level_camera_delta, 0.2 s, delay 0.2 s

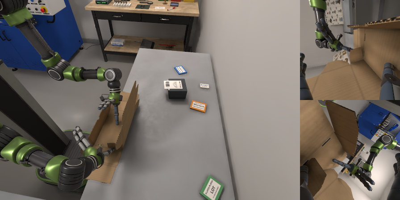R -256 662 338, -23 37 90, -68 -72 12, 126, tips 0 -101 128, 12 101 129, -12 101 129. L -204 653 448, -8 24 -97, 19 96 22, 126, tips 0 90 138, 12 -101 129, -12 -101 129. Base. Camera 753, 0 75 66, 100 0 0

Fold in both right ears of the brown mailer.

R530504553501500500500t500497497i500501499m500501499 L498508498497500502500t500520479i500499499m500499499 B500500500
